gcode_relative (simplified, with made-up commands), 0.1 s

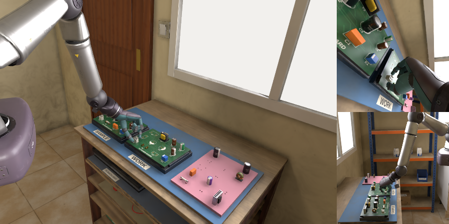R 497 258 861, 17 -46 -87, 94 33 2, 13, tips 15 27 124, 15 67 126, 6 43 73, -10 40 66, -21 39 59. Camera 215 -527 1407, 43 78 -45, 89 -46 6

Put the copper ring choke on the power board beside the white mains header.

G91 G1 X0.4 Y-1.3 Z15.8 A0.0 B0.0 C0.0 S13.0
